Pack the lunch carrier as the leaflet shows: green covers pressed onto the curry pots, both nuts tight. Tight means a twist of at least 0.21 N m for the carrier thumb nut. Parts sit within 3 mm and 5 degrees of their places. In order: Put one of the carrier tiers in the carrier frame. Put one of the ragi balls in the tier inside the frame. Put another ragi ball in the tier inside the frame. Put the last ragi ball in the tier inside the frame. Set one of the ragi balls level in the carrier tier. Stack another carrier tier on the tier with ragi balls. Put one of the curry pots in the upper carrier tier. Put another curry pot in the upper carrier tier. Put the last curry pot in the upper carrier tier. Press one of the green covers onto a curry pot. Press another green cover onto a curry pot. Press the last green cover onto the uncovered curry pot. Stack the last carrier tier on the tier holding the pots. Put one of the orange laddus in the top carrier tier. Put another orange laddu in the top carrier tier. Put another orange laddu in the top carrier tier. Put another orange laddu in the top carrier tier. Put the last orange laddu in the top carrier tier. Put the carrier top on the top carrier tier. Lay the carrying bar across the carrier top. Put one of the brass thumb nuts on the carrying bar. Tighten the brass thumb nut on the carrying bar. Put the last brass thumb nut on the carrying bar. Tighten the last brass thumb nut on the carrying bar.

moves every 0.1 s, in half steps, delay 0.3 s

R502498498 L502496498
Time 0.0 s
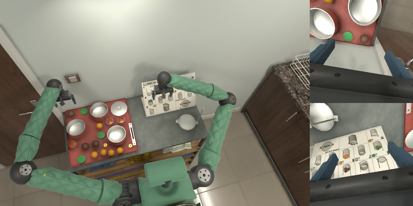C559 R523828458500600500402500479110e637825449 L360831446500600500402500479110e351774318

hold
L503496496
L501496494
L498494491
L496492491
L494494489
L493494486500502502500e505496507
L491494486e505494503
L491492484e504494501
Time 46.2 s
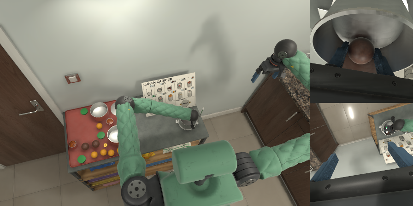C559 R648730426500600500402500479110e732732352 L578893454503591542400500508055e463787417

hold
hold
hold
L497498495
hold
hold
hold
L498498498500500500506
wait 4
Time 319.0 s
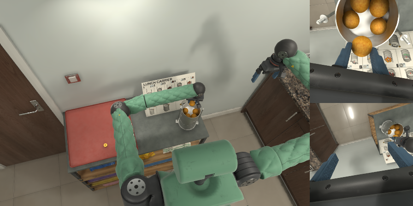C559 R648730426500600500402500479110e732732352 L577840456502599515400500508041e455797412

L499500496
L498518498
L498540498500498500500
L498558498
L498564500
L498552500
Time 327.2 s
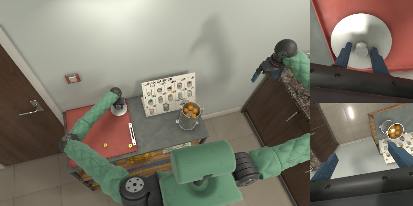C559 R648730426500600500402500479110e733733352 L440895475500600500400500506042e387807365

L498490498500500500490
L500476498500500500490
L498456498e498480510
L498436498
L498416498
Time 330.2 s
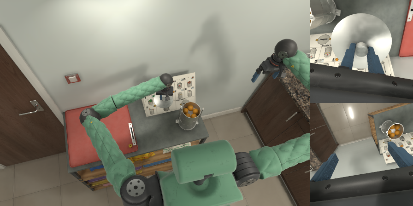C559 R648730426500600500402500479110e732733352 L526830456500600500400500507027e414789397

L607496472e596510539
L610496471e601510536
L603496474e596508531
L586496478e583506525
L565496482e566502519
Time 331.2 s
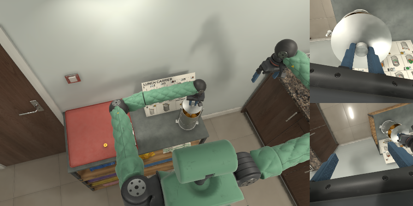C559 R648730426500600500402500479110e732732352 L576830446500600500400500508027e454792414

hold
L498508498
L498520498
L498536498
L498546498
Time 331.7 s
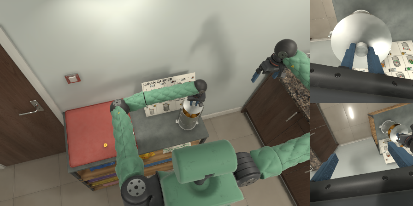C559 R648730426500600500402500479110e732732352 L577830445500600500400500508027e455792414

L498550498
L496546497
L498532498
L499522496
L499510496
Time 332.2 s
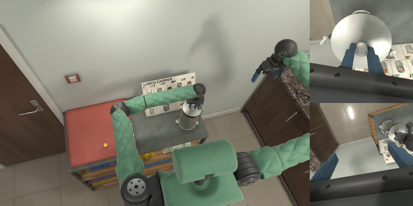C559 R648730426500600500402500479110e732732352 L577841445500600500400500508027e455797412

L498506498
L498502498
hold
hold
L498500498500500500514
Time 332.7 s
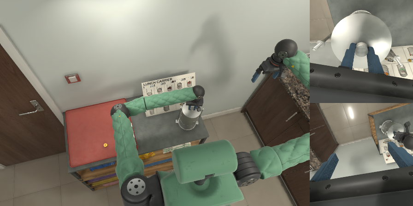C559 R648730426500600500402500479110e732732352 L577846445500600500400500508027e455800411

L498498498
hold
hold
hold
hold
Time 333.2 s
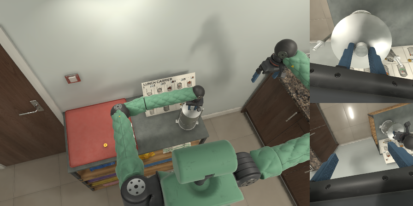C559 R648730426500600500402500479110e732732352 L577846445500600500400500508041e455800411

hold
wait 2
L498488498
L498476498
L495460497e506478509
L489450494
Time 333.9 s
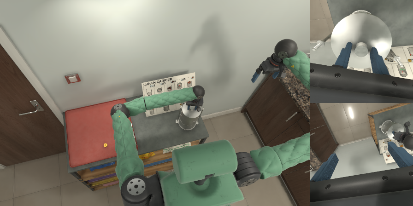C559 R648730426500600500402500479110e732732352 L577846445500600500400500508041e455800411

L475450491
L458456488
L427470479496498499500
L400484472494494501500
L386496467492492500500e413504466
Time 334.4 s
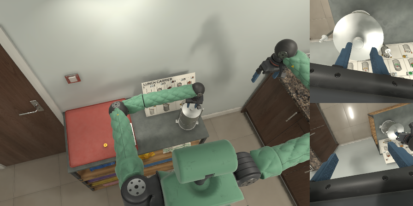C559 R648730426500600500402500479110e732732352 L574836445500600500400500508041e453796412

L382498466490492500500
L386498467490492500500
L386498467489492502500
L386498467489492502500
L386498467490492500500
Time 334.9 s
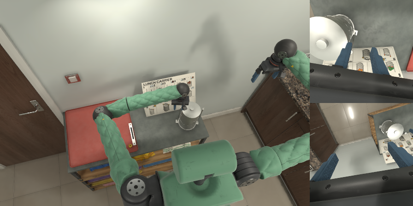C559 R648730426500600500402500479110e732732352 L548833438500600494400501502041e431795404

L382498466490492500500e409492437
L382498466492492500500
L386500467492492500500
L384506467490492500500
L390516468490492500500
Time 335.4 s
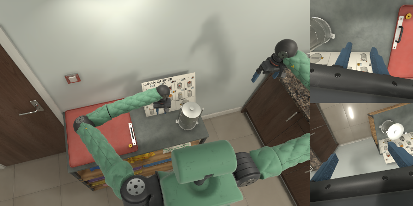C559 R648730426500600500402500479110e732733352 L521833431501599486400500496041e405796389

L390528468490492500500
L398544470492492498500
L403560473492492498500e448506424
L417576475490492500500
L433588480490492500500
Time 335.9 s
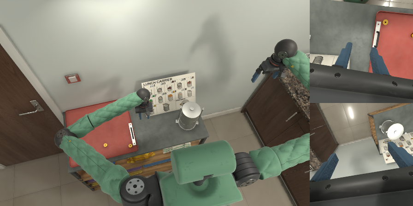C559 R648730426500600500402500479110e732733352 L490838422503598478401500488041e384794368

L446602483492492498500
L462606486492492498500
L478596489492494498500
L489580494494494499500
L495558495e511520504
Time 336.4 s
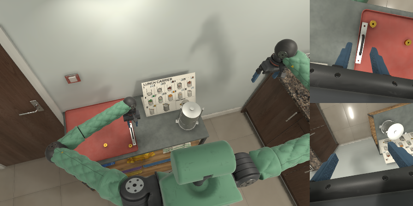C559 R648730426500600500402500479110e733733352 L473857417506596471402500481041e374799350

L497540495498498500500
L498518498500498500500
hold
hold
hold
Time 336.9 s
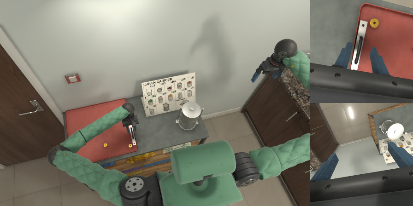C559 R648730426500600500402500479110e732733352 L470877416508594467403500477041e375805347

L498520498500500500489
L498544498
L498558498
L498556498
L498542498
L500528498
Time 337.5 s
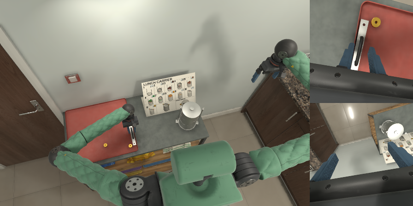C559 R648730426500600500402500479110e732733352 L470882416508594467403500477030e376808347

L498512498
L498502498
hold
hold
L498498498500502500470
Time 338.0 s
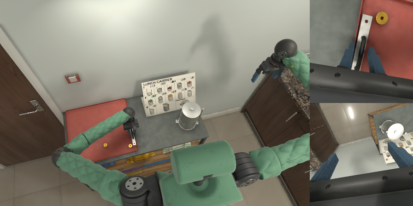C559 R648730426500600500402500479110e732733352 L470892416508594466403500477030e378812347

hold
hold
hold
hold
hold
L498490498
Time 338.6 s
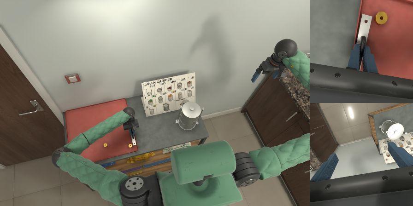C559 R648730426500600500402500479110e732733352 L470892416507594466403500478009e378812347

L498476498
L500456500
L500436498
L498416498500508500500e493466517
L496402497500524500500e493456525
L500392500500536500500e499454535
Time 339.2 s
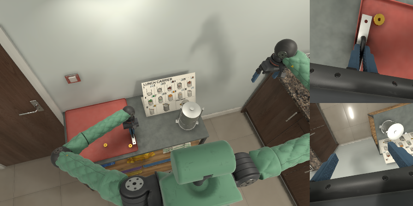C559 R648730426500600500402500479110e732733352 L470886416507594467403500478009e378810347

L504388499500542500500e504456540
L512388502500542500500e511458547
L522392504498542500500e518460554
L535398509498540500500
L549406512500540500500
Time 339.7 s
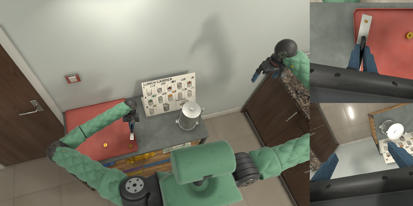C559 R648730426500600500402500479110e733733352 L470861416499594466400500503009e375800352

L560414514500540500500e544452584
L572424516500540500500e553414600
L581438522500540500500e562384608
L589450524500540500500e573380606
L595462525500540500500e586380603
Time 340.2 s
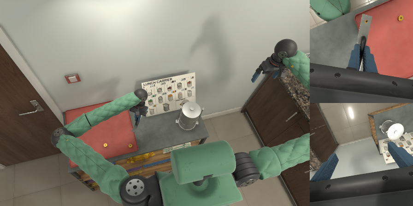C559 R648730426500600500402500479110e732733352 L481839419488594468406500535009e382789367

L597474525500540498500e599406595
L601482526500540498500e603444586
L601492526500540498500e605482576
L601494526502540498500e610492571
Re497494505 L601496526502540498500e615464568
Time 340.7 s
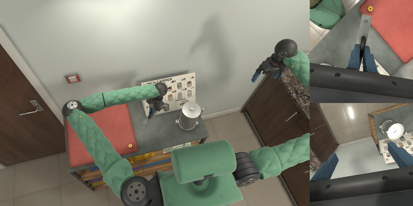C559 R649730426500600500402500479110e732733352 L507827427476594475427500569009e400760393

L603496527502542500500e620460563
L603496527500542500500e616474554
L603498525500540498500
L603496527500540498500
L600494528502540500500
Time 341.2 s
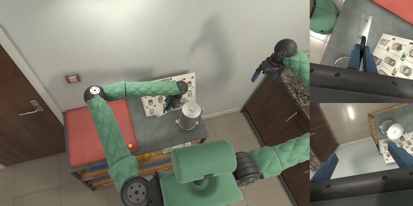C559 R648730426500600500402500479110e732732352 L531827434469594484454500589009e428751410

L600498528502540500500e614500531
L595498525500538498500e605500525
L582496520500532498500e591502516
L560498514502524498500e569508512
L537502507502516498500e550512506
